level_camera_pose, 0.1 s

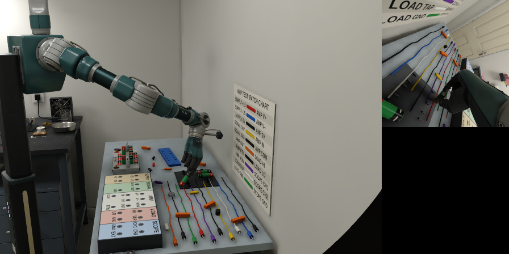R -10 566 1420, -37 93 -5, 16 1 -99, 5, tips 15 32 125, 15 62 125, 6 44 72, -10 40 64, -21 39 58. Base. Camera 627, 0 26 97, 100 1 0
R497642605463593495516501401005t500500500i500500500m500500500r500500500l500500500 B500500500

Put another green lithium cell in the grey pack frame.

R497639605464593494519501402000t502515495i502486495m500500497r500500497l500500497
